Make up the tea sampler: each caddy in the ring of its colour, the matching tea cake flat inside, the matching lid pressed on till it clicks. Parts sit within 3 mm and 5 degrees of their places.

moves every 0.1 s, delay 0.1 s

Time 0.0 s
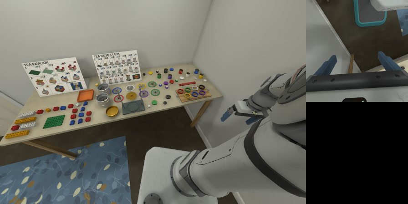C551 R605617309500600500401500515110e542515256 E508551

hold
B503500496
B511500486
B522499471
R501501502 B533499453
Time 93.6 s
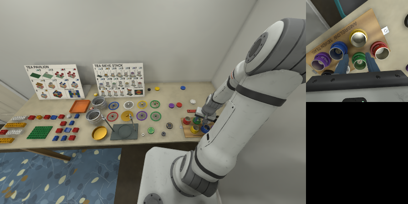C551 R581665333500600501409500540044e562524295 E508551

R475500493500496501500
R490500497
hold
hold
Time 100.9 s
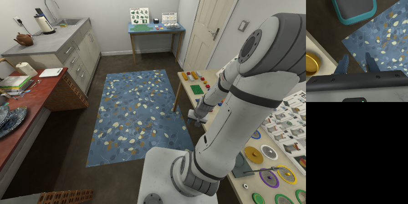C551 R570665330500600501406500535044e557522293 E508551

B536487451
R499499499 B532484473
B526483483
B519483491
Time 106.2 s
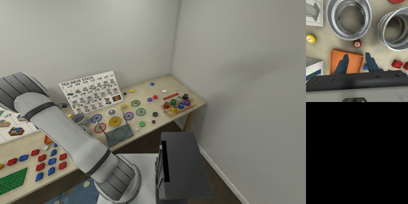C546 R340664346500600500572500431044e403551305 E410546

R509542506
R509549505
R503536502
R501521499
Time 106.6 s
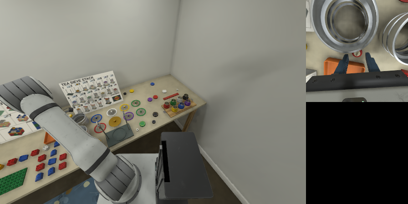C546 R342678347500600500572500431044e400557309 E410546

R500512500
hold
R500501500
hold
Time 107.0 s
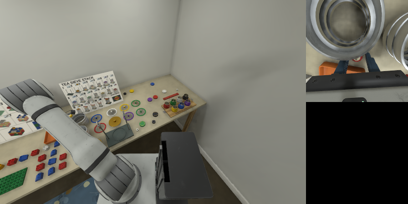C546 R342683348500600500572500431044e398560310 E410546

R500500500500500500476
hold
hold
hold
hold
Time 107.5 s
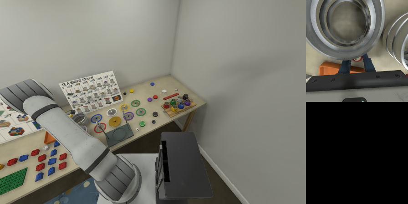C546 R342683348500600500572500431030e398560310 E410546

hold
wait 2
R500482500
R500464500
R500452500
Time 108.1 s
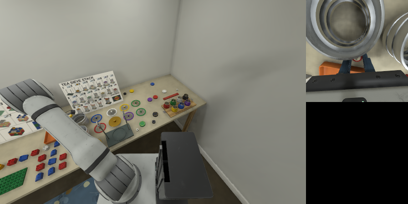C546 R342681347500600500572500431029e399559310 E410546

R502453500500501500500
R511454504500506500500
R523456508500511500500
R538466513499514500500
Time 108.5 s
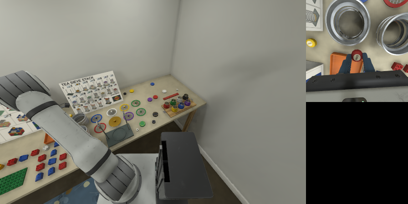C546 R344662348500600500570500429029e406549306 E410546

R548478516499515499500
R555488518500515499500
R557493518500515499500
R557496518500515500500
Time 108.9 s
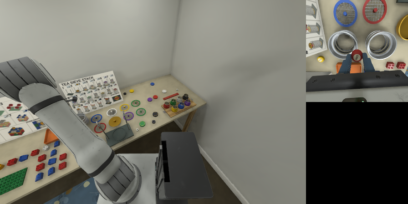C546 R361652354500600500554500416029e419539305 E410546

R556498519500515500500
R556499519500515499500
R557500518500514499500
R557500518500514499500
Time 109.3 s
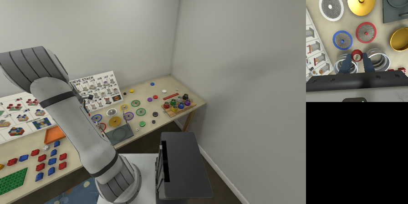C546 R384651361499600500536500407029e431534307 E410546

R557500518500515499500
R556499519500515499500
R556500519500515500500
R556500519501515500500
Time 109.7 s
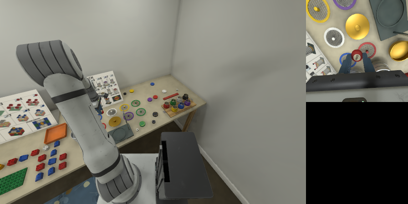C546 R407651369500600499516499401029e441531309 E410546

R556500518501515499500
R556500518500515499500
R556500519500515499500
R557499519500515500500
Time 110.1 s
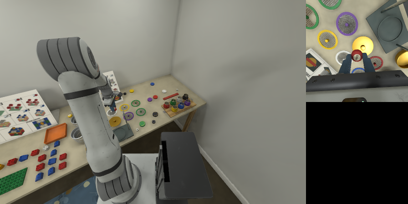C546 R429651376500600500495500400029e451530311 E410546

R556499519500514499500
R556500519500514499500
R556501519500515499500
R556500519500515500500
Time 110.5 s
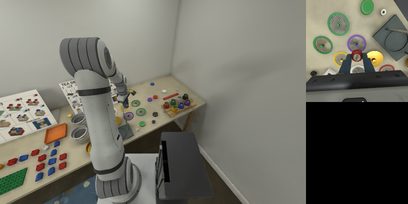C546 R452651384500600500475500403029e460531315 E410546

R557500518500515500500
R556500519500515499500
R556500519500515499500
R556500519500514499500
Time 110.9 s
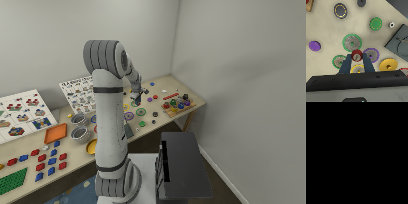C546 R474651391499600500455499411029e470533320 E410546

R557501519501515499500
R557502518501515499500
R556503519500515500500
R555505519500515500500
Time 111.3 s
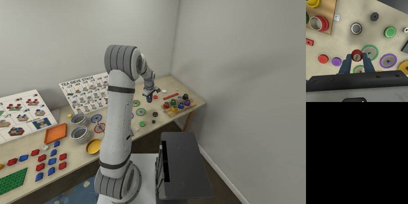C546 R497651398500600500438500422029e480538325 E410546

R555508519500515499500
R555512518500515499500
R552517517500514499500
R543525514501513500500
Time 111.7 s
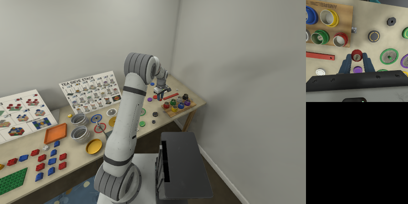C546 R519654406500600499423499436029e492547332 E410546

R531530510501511500500
R516522505
R506510502500502499500
hold
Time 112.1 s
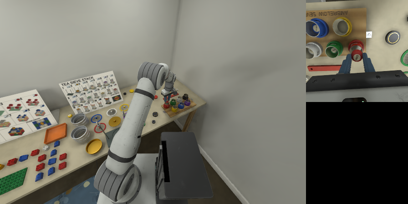C546 R533664410499600500414499448029e500558338 E410546

R499499500
hold
hold
R499508500
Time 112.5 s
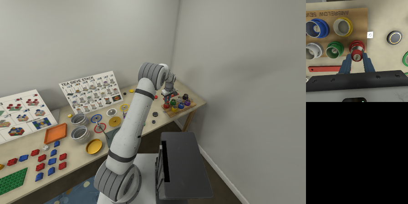C546 R533665410500600500414500448029e500558338 E410546

R499517500
R499520500
R500514500
hold
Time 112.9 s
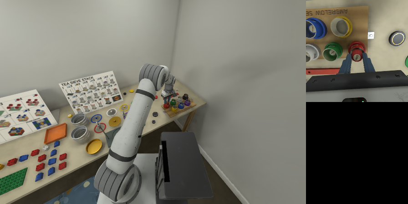C546 R533670410500600500414500448029e501560340 E410546

R500502500500500500514
R500500500500500500507
hold
hold
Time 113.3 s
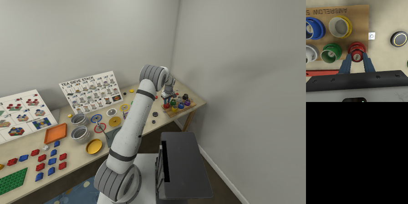C546 R533671410500600500414500448034e501561340 E410546

hold
hold
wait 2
R499481500500497500508
R499462500500494500500
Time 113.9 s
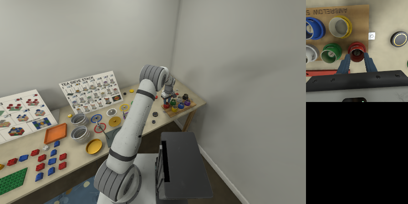C546 R533671410500600500414500448036e501561340 E410546

R499445500501492500500
R496445499500490500500
R482452498500490500500
R465464496500490500500
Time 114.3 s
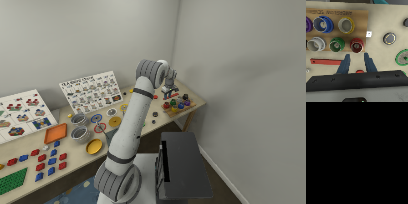C546 R532653410500600500420500440036e498553335 E410546

R450481494500490500500
R444493493499490500500
R441500493499490500500
R441499493500490501500
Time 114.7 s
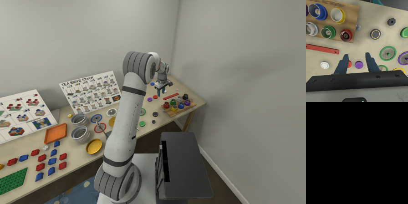C546 R515644408500600500429501429044e488544329 E410546

R441499492500490501500
R441499492500490500500
R441500492500490500500
R441500492500490500500
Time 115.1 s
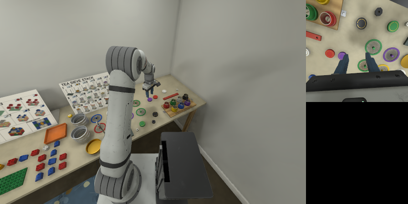C546 R491644405500600500440500420044e477538326 E410546

R442500492500490501500
R441500493499490501500
R441500493499490501500
R441500492500490500500
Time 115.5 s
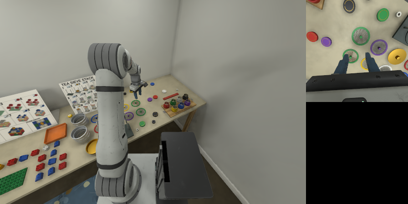C546 R468644402500600500452500412044e467536323 E410546

R441500492500490500500
R441499492500489501500
R441500493500490501500
R442500493500490501500
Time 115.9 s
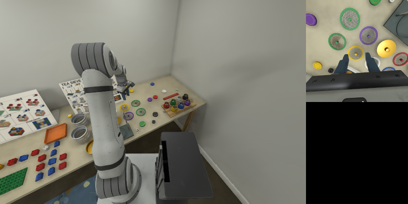C546 R444644399500600500465500406044e457535322 E410546

R441500492500490500500
R441500493500490500500
R441500492500490500500
R441500493500490501500
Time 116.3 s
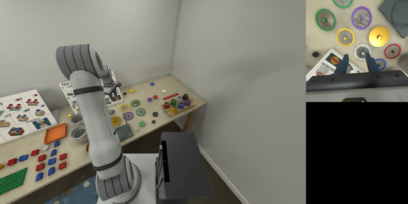C546 R421644396501600500478500402044e447537321 E410546

R441500492500490501500
R441500492500490501500
R441500492500490500500
R441500493500490500500
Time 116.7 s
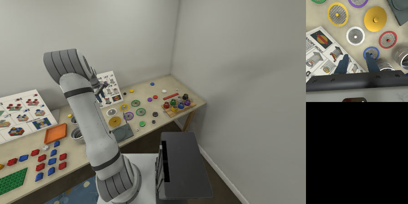C546 R397644393500600500492500400044e436540321 E410546

R442500493500490501500
R442500492500490501500
R441500493500490501500
R441500492500490500500
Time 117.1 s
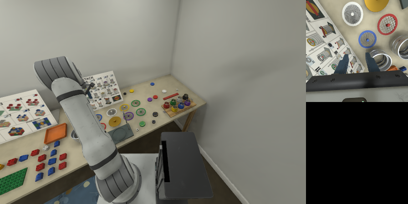C546 R374644390500600500506500400044e424547322 E410546

R441500493500490500500
R441500492500489501500
R441500492500489501500
R441501492500490501500
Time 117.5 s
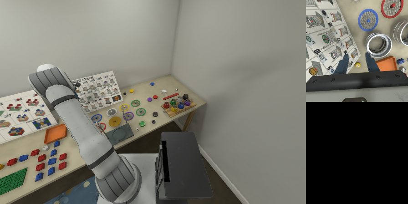C546 R350644387500600500520500402044e411557323 E410546

R441501493500490500500
R443506494500490500500
R455521495500490500500
R469539496500490501500
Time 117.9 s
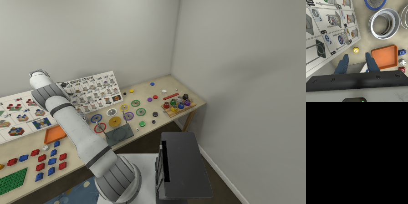C546 R326644384501600500534500406044e397577324 E410546

R485552498500490501500
R494556500500490501500
R500555500500491501500
R501548500500493501500
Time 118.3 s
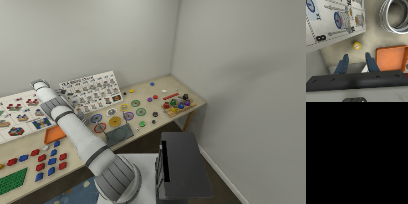C546 R318663382500600500547500412044e390594325 E410546

R501529500500496500500
R500511501
hold
hold
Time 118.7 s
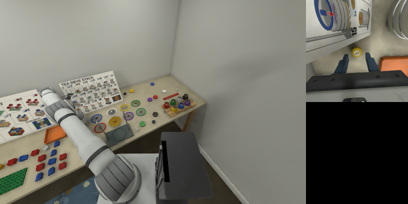C546 R318676382500600500553499415044e389599326 E410546

hold
R501510499
R501519499
R501520499
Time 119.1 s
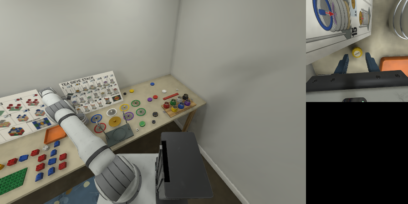C546 R318678382500600500552500415044e389600326 E410546

R500512500
R500504500
hold
hold
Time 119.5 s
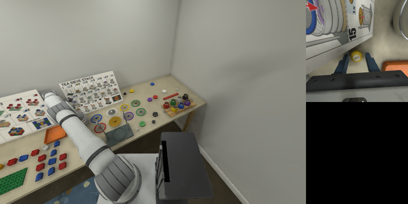C546 R318682382500600500552500415044e389603326 E410546

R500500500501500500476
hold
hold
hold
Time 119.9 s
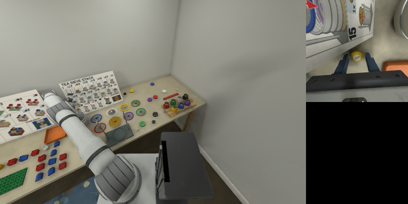C546 R318683382500600501552500415039e389602326 E410546

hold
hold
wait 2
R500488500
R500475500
